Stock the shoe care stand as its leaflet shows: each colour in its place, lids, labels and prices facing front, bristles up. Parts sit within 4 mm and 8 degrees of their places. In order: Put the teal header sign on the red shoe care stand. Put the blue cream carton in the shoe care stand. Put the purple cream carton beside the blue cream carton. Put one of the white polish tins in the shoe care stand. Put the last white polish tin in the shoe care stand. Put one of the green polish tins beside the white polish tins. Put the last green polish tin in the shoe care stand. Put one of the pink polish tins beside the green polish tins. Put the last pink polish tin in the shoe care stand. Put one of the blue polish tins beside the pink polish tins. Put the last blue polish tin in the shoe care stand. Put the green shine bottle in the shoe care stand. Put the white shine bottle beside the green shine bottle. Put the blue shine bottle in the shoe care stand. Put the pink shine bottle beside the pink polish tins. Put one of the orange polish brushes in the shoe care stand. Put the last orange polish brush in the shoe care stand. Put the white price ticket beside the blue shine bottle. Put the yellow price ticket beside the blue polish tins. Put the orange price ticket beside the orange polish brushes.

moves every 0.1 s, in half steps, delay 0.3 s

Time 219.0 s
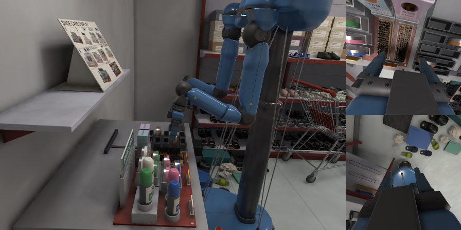C520 R534647681500600500579500562059e585591618 L502619504480598496499504600094e587591506

L564496466499500506500
L587510483499500504500
L600520502499500504500
L591522512
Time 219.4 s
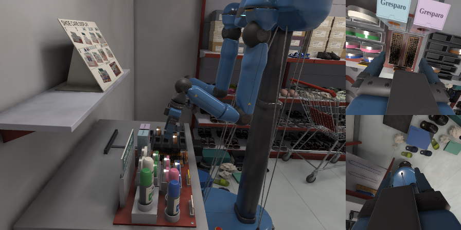C520 R534647681500600500579500562059e585591618 L503614492473596495499505600094e594591507

L569518514
L541514508
L516508503
hold
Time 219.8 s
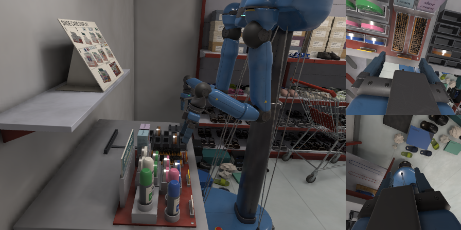C520 R535647681500600500579500562059e585591618 L521618492471596495499505600094e613588511

hold
hold
hold
hold
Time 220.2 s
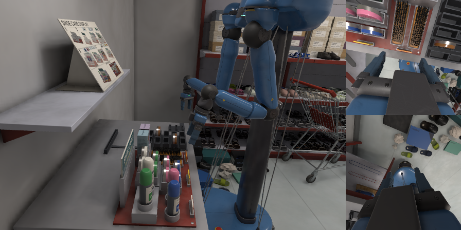C520 R535647681500600500579500562059e585591618 L527619494471596495499505600094e619585512

hold
hold
hold
hold
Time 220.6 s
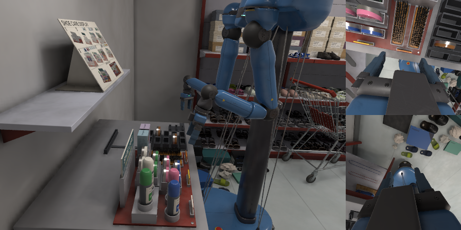C520 R535647681500600500579500562059e585591618 L527619494471596495499505600094e619585512

hold
hold
hold
hold
